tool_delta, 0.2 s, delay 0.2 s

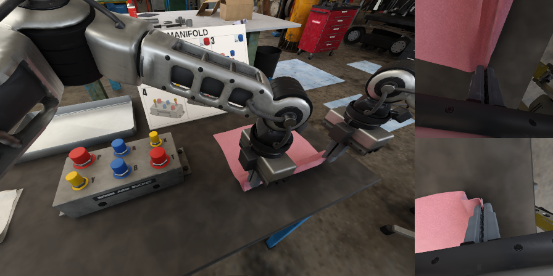R 327 337 270, 0 100 0, 31 0 -95, 3. L 109 337 197, 0 100 0, 31 0 -95, 3. Base. Head 0 45. Camera 383, 0 71 71, 100 0 0

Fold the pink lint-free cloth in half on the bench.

R500420455500500500501 L500420456500500500502 B500500500
